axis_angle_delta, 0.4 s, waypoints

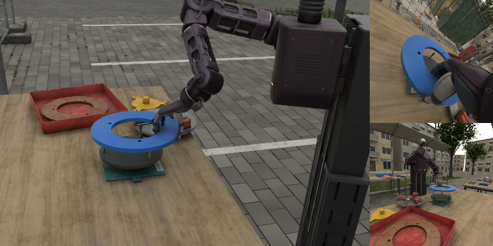R 405 111 141, 5 -1 -100, 99 -9 5, 52, tips 14 8 105, 18 73 106, 3 73 106, -10 75 102, -23 68 92. Base. Camera 200 1108 651, 14 -90 -42, -98 -17 4

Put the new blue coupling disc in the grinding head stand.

position: 1.0 -2.6 1.0; rotation: 0.02 -0.09 1.00 10.4; gripper: 3.8; thumb: 0.3 4.8 -1.8; index: 0.0 -2.7 -0.5; middle: 0.1 -1.7 -0.4; ring: 0.0 -0.8 0.0; little: 0.0 0.0 0.0
